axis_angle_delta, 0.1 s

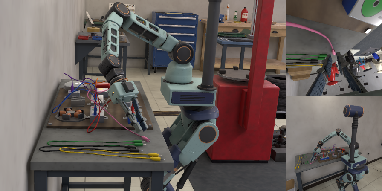R 269 541 46, -41 61 -68, -83 -56 0, 18. Base. Camera 440 2002 548, -12 -96 -25, -99 11 5

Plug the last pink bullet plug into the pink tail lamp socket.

position: -0.5 0.7 -0.6; rotation: 0.12 0.00 -0.99 4.0
base: 0.0 0.0 0.0
